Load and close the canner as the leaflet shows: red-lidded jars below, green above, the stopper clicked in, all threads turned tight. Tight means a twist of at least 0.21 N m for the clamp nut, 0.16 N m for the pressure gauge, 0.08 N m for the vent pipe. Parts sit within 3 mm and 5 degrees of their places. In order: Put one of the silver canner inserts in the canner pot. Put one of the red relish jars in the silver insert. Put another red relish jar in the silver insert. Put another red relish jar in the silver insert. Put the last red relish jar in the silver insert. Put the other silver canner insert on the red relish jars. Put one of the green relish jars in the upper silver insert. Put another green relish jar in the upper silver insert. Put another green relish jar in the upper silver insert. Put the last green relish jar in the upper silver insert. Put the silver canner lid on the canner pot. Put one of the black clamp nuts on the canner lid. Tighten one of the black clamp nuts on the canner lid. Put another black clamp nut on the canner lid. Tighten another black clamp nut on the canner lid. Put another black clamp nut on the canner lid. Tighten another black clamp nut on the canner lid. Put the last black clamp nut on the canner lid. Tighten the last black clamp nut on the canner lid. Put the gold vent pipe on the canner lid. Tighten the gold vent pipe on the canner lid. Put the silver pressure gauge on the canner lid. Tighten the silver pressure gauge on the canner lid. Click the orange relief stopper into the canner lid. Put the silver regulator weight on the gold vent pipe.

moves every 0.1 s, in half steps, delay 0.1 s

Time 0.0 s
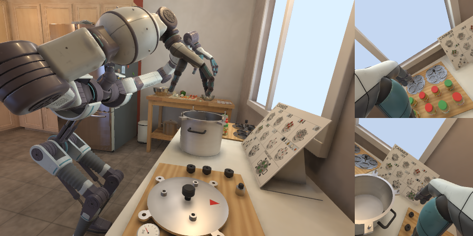C514 R513510420501600500599499485119t521486652i530630654m506630655e424506341 L547488557500600500401500516119t521514652i530370654m506370654e470498642

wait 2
R500502500 L500502500
Re497496500 Le497496503
Re496492498 Le495494504
Re496492498 Le495492504
Re493492498 L500502500e495492504
R500502500e493488498 Le494490505
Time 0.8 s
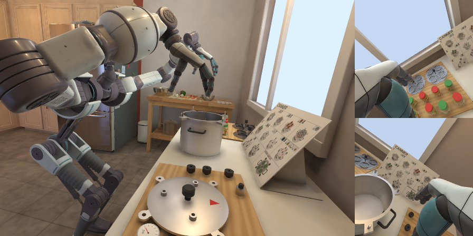C514 R513510420501600499599499485119t521486652i530630654m506630655e423505341 L547489557500600500401500516119t521514652i530370654m506370654e468497643

Re492486496 Le492486506
Re492484496 Le492484506
Re490484498 Le492486509
Re489482496 Le491484508
Re489480496 Le489482509
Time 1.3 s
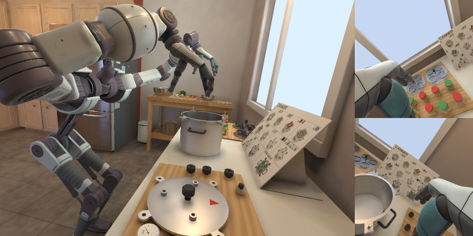C514 R513510420501600499599499485119t521486652i530630654m506630655e420500340 L547489557500600500401500516119t521514652i530370654m506370654e466492645

R500502500e489480496 Le489480509
Re486476496 L500500500e489476509
Re486476496 Le489478509
Re487474497 Le488476510
Re487474497 Le488474510
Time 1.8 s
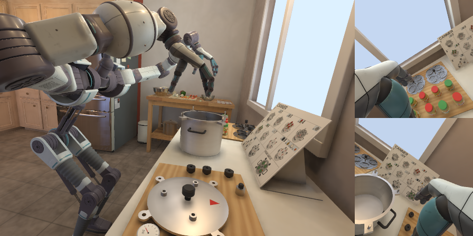C514 R513510420501600499599499485119t521486652i530630654m506630655e417494339 L547489557500600500401500516119t521514652i530370654m506370654e463486647

R500502500e486472496 Le486472509
Re487476497 L500502500e491476508
Re489476496 L500502500e491476508
Re487470497 Le486470509
Re487468497 Le486468509
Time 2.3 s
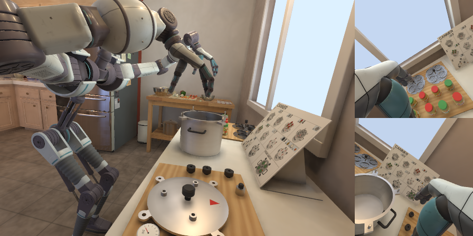C514 R514510420501600499599499485119t521486652i530630654m506630655e414486339 L547489557500600500401500516119t521514652i530370654m506370654e460479650

R498500501e487468497 Le488468507
Re486466499 L500502500e487466506
Re487466500 Le487466506
Re487466500 Le487466506
Re487462500 Le487462506
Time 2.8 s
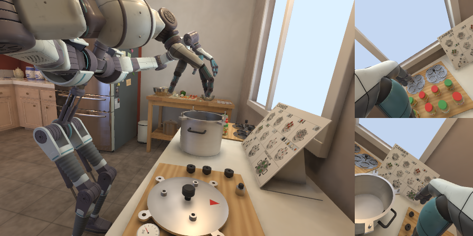C514 R514510420501600499599499485119t521486652i530630654m506630655e411477339 L547489557500600500401500516119t521514652i530370654m506370654e457470651

Re487468500 Le487466503
Re488468502 Le487468503
Re487464503 Le486464502
Re487462503 Le486460502
R497500500e487464503 Le484462500
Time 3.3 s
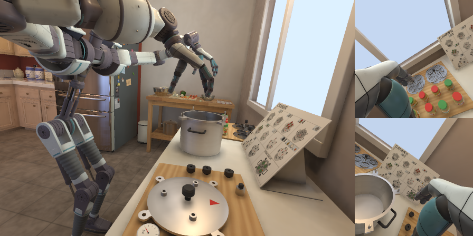C514 R514510420501600499599499485119t521486652i530630654m506630655e408467339 L547489557500600500401500516119t521514652i530370654m506370654e453460652

R497500500e488468505 L500500500e487466500
Re488466507 Le486466499
Re486460509 Le485458497
Re486464509 L498498501e485462497
Re490476506 Le489474496
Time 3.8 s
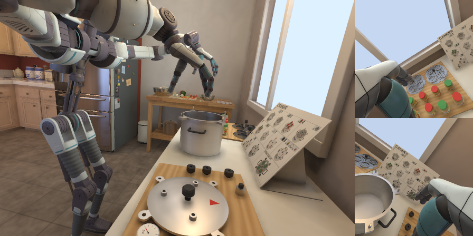C514 R514510420501600499599499485119t521486652i530630654m506630655e405457341 L547489557500600500401500516119t521514652i530370654m506370654e449449652

R499500498e491482505 Le492482496
R500496500e493484504 L502496499e493484498
Re494484505 L500494500e493484498
R500496500 Le493488498
R500492500 L498492501
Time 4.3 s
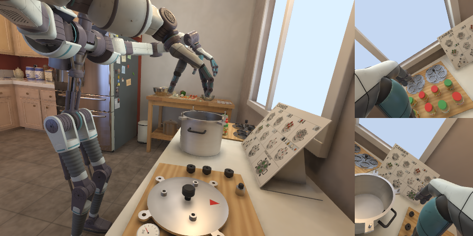C514 R513510420501600499599499485119t521486652i530630654m506630655e403453343 L547489557500600500401500516119t521514652i530370654m506370654e447445651

L500496500
R499500498 L500500500
hold
hold
hold
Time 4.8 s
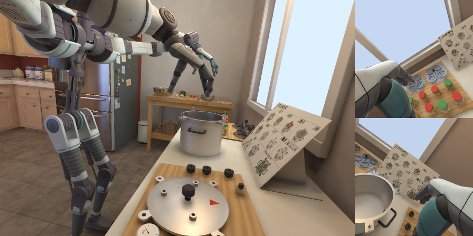C514 R513510420501600499599499485119t521486652i530630654m506630655e403453343 L547489557500600500401500516119t521514652i530370654m506370654e447445651

hold
B503500499
B515502496
B531504491
R513504500 B543505487
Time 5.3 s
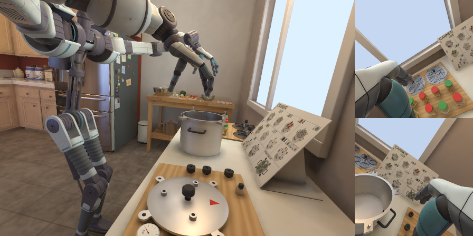C514 R515509419502600499599498484119t521486652i530630654m506630655e407453342 L549487555501600500401501516119t521514652i530370654m506370654e455445650

B548505486
B544505488
B531504492
B514502496
L474482503
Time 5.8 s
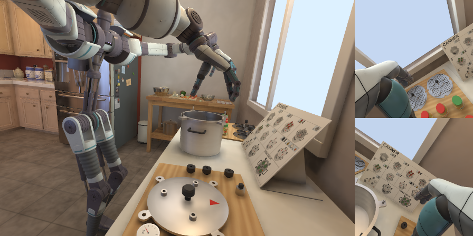C514 R537511411500600499598500480119t521486652i530630654m506630655e421453340 L578491546499600500402499521119t521514652i530370654m506370654e480445645

hold
hold
hold
R514508498501500502500
hold
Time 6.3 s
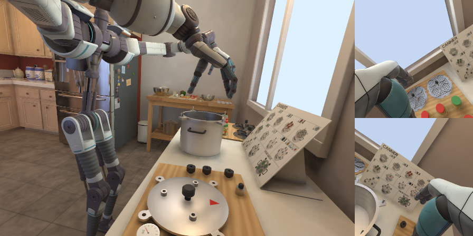C514 R533510411501600499598499480119t521486652i530630654m506630655e420453340 L574489546500600500402500521119t521514652i530370654m506370654e479445645

hold
hold
hold
hold
Li499500500m500506500
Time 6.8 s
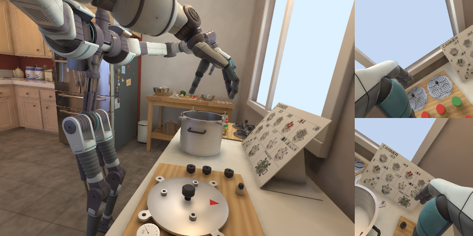C514 R533509412501600500598499480119t521486652i530630654m506630655e420453340 L573488546500600500402500521119t521514652i530370654m506370654e479445645

Li496500500m500535495
Li494500499m501565470
Li493500499m502562449
Lm503536448
Lm502512468
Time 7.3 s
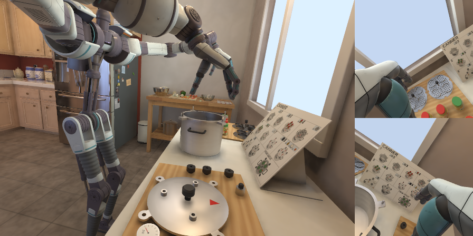C514 R534509411501600500598499480119t521486652i530630654m506630655e420453340 L574488546500600500402500521088t521514652i523371653m507440614e479445645

Lm501503488
Lm500501496
hold
hold
Ri501500500
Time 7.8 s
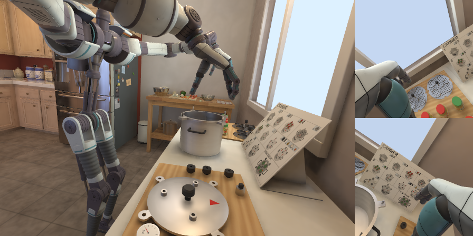C514 R534510411501600500598499480119t521486652i530630654m506630655e420453340 L574489546500600500402500521086t522514652i522370653m508446593e479445645

Ri502500500m501500500
Ri503500500m502500500
Rm503500500
hold
hold
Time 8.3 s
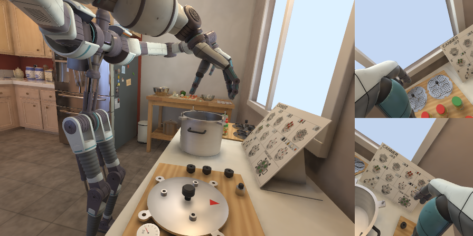C514 R534510411501600500598499480119t521486652i533629654m508630655e420453340 L574489546500600500402500521086t522514652i522370653m508446593e479445645

hold
Ri501500500
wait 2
R500500503503500500500
R500500506506502500500
R498502510508504501500
R499504517513504503500
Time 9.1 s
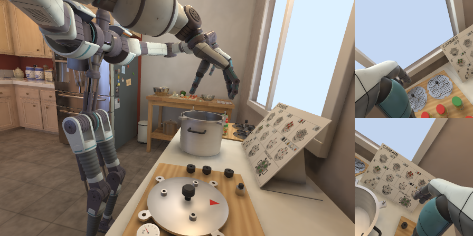C514 R534510412501600502598500479119t521486652i534629654m509630655e420453340 L574489546500600500402500521085t522514652i522370653m508446593e479445645

R498506523519506505500
R498506525524510504500
R496504529528512505500
R496502535532512507500
R497502539536514509500
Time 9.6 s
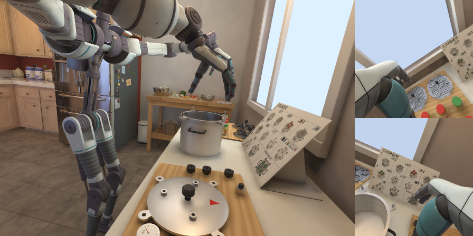C514 R533511420498597523596509472119t521486652i534629654m509630655e420456339 L574489546500600500402500521085t522514652i522370653m508446593e479445645

R499498543540518511500
R500494544546520511500
R500488544550522513500
R500482544553526516500
R503476544554528517500
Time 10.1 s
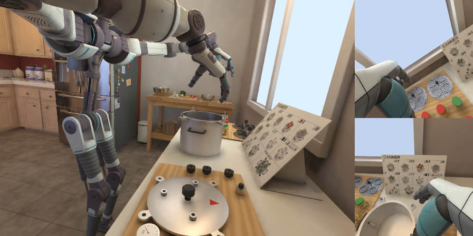C514 R533509434496579561587533464119t521486652i534629654m509630655e419460339 L574489546500600500402500521085t522514652i522370653m508446593e479445645

R508470543559530521500
R514462538562532524500e493514498
R517458530564536527500
R521452522567538530500
R525452511570538533500
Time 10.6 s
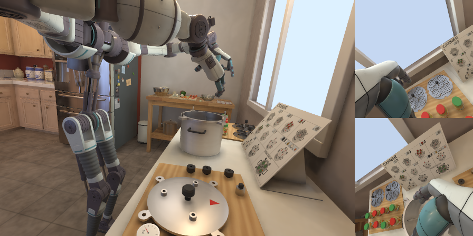C514 R536497446508533594565570470119t521486652i534629654m509630655e417465339 L574488546500600500402500521085t522514652i522370653m508446593e479445645

R533446499574540535500
R537446488575542539500
R542448475577542542500
R546450461580542545500
R548458449582540548500
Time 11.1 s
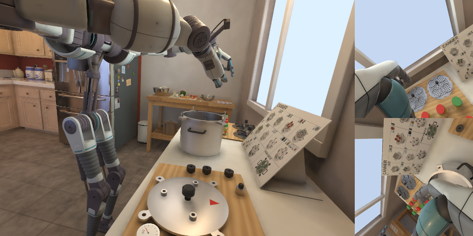C514 R548480443544475586528595513119t521486652i534629654m509630655e414471338 L574488546500600500402500521085t522514652i522370653m508446593e479445645

R550466435584540550500
R549478422584540550500
R547484416585540549500
R542488413584538547500
R536488415582536541500
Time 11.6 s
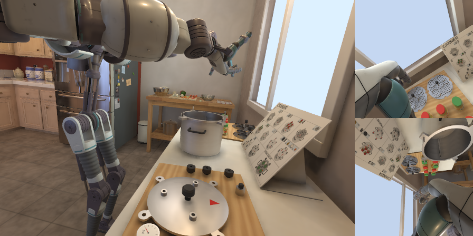C514 R563471421585458531505565576119t521486652i534629654m509630655e410477338 L574489546500600500402500521085t522514652i522370653m508446593e479445645

R528486419575534536500
R522488424570534533500
R515488427566532528500
R510500434564530530500e489504496
R505510438561530532500e490500498
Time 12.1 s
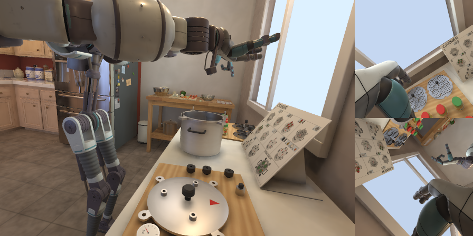C514 R570469397597485481520505598119t521486652i534629654m509630655e407478337 L574488546500600500402500521085t522514652i522370653m508446593e479445645

R498520444560530534500e490500498
R492526450558528535500e487500497
R485540458558526538500e490502498
R480536467555524537500e490500498
R475542477553524539500e490498498
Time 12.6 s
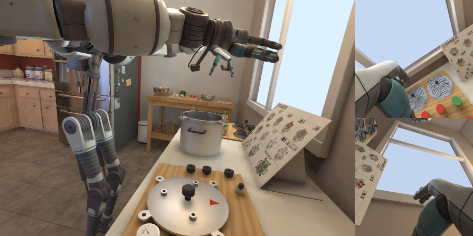C514 R568478382586534461550465579119t521486652i534629654m509630655e404478336 L574488546500600500402500521085t522514652i522370653m508446593e479445645

R472540479551524539500e493500498
R469532476548528538500e497500500
R471520469544530536500e503502500
R475504464534530531500e507504502
R476498462527528529500e511506504
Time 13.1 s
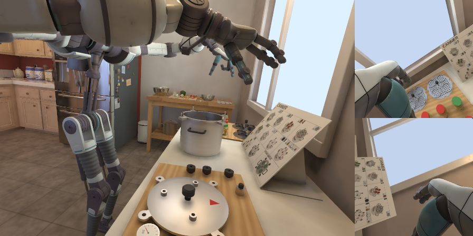C514 R559488375557576469579458544119t521486652i534629654m509630655e403479336 L574488546500600500402500521085t522514652i522370653m508446593e479445645

R478490464525526526500e514506504
R475490467523524525500e514506504
R473494471521522525500e514508504
R472488476518520521500e512506505
R469490482517518520500e511506504
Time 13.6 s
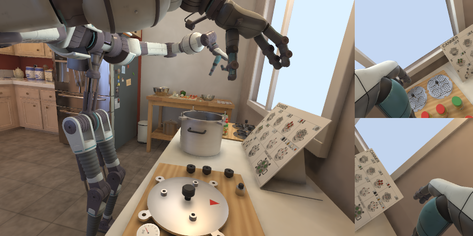C514 R550488366531593479595472516119t521486652i534629654m509630655e406480337 L574488546500600500402500521085t522514652i522370653m508446593e479445645

R469492484517518520500e511504504
R471496488514516520500e513506503
R473490489513512518500e511504504
R472494492511510517500e511504504
R476490494512510514500e508502504
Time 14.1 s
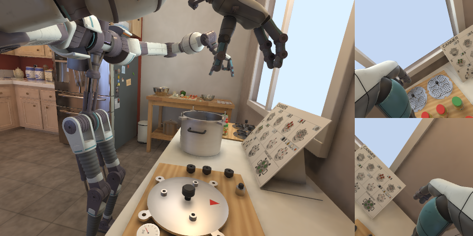C514 R541487363512599491599488499119t521486652i534629654m509630655e408482338 L574489546500600500402500521085t522514652i522370653m508446593e479445645

R478494495510508512500e508504504
R481494495509506511500e507502502
R485496497506506510500e506502500 L500500500
R489496499504504507500e506502500
R492496499504502505500e504502502
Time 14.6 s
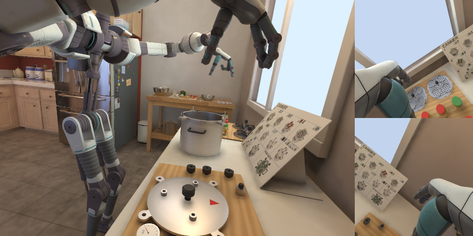C514 R535485362502600499600498492119t521486652i534629654m509630655e410483338 L574489546500600500402500521085t522514652i522370653m508446593e479445645

R494498500503502503500
hold
hold
hold
hold
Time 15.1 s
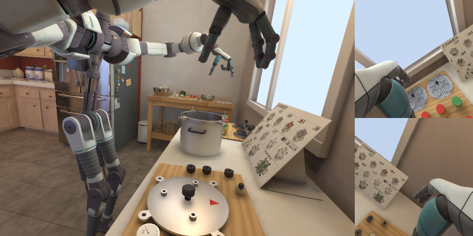C514 R534485362500600500600500491119t521486652i534629654m509630655e410483339 L574488546500600500402500521085t522514652i522370653m508446593e479445645

hold
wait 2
L507494496500502500500t500499500i500508502
L518494490500506500500t500496501i500512502
L529514481500512500500t500493501i500513501
L539542475500516500500t500491501i500511500
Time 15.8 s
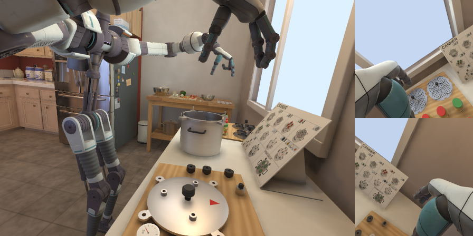C514 R534485363500600500600500491119t521486652i534629654m509630655e410483339 L578489544500600500403500525075t522510653i522383655m508446593e482445643

R502500499 L549562472500518500500t500489500i500510500
L557570468500520500500t500489500i500510500e535520468
L558576467499522498500t500489500i500511500e537522464
L557578465499522498500t500490500i500511500e539528459
L559578464499522498500t500489500i500511500e541532455
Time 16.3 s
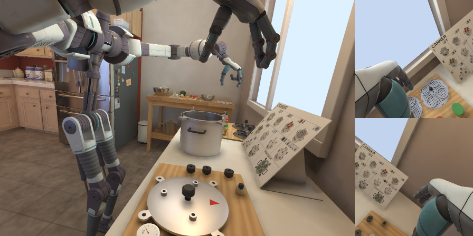C514 R534485362500600500600500491119t521486652i534629654m509630655e410483339 L592508535499600501410499543050t522493653i522399654m508446593e492451633

L559578464499522498500t499489500i500511500e540534451
L560580465499522498500t500489500i501511500e540538448
L560578465499522498500t500489500i500504500e539540444
L559582464499522498500t500490500i500504500e539546438
L561578464499522498500t500490500i500503500
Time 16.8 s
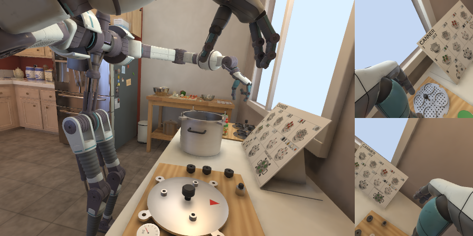C514 R534485362500600500600500491119t521486652i534629654m509630655e410483339 L608529525499600500421499562027t521476653i522411654m508446593e503462617

L560576465500522497500t500499500i501505500
L557578465500522497500t501488498i502517497m500500497
L551570470499518498500t500499500i500501500m500500501
L542564475499514498500t500498500i500501500m500500501
L530554483500510497500i499492502e515534446
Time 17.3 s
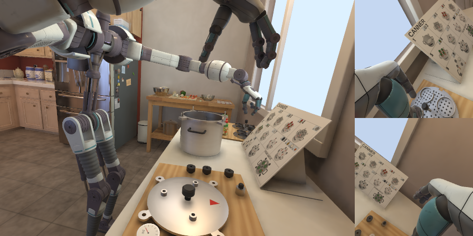C514 R534485362500600500600500491119t521486652i534629654m509630655e410483339 L622548517499600500434499575016t522469653i523419654m509446593e512476596

L515548490500506497500e507524465
L506534498
L501524502
L500514500
R500502500
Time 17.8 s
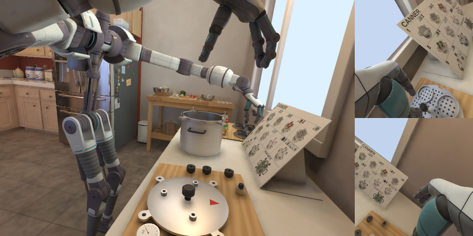C514 R534484362500600500600500491119t521486652i534629654m509630655e410482339 L624557516500600500436500577018t522469653i523415655m509446593e513481591

hold
hold
L499510498
L499524498
L502536499
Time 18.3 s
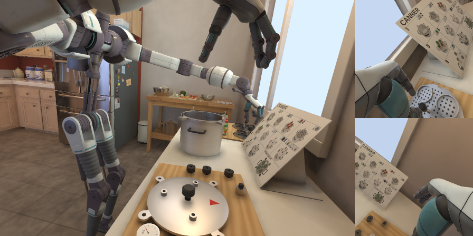C514 R534485362500600500600500491119t521486652i534629654m509630655e410483339 L624560515500600500436500577018t522469653i523415655m509446593e513482590

L502538499
L500534500
L500528503
L500518500
L499514498
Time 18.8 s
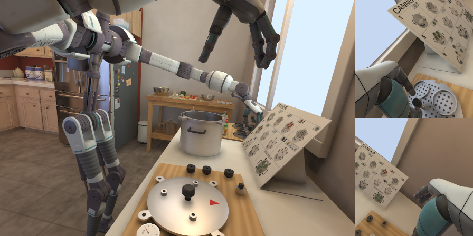C514 R534485362500600500600500491119t521486652i534629654m509630655e410482339 L625568515500600500436500577018t522469653i523415655m509446593e512487587

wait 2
L500500500
hold
Lt500499501i500503500
Lt500495501i501506500
Lt500495500i501507500
